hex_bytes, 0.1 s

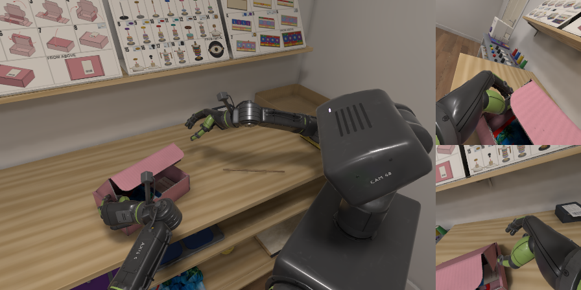R -79 501 809, -76 63 -16, -26 -7 96, 59, tips 15 10 125, 23 84 126, 6 84 125, -10 40 66, -21 40 59. L -297 598 571, -45 40 80, 87 0 49, 0, tips 16 -38 124, 24 -53 126, 6 -53 124, -10 -43 56, -22 -42 51. Base. Camera 1466, 1 57 82, 100 -2 0

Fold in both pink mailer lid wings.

85A7CE80681F78F741604800800800800800800800800800800800800800800800800800800800800800FFF800800800800800800800800800800800800800800800800800800
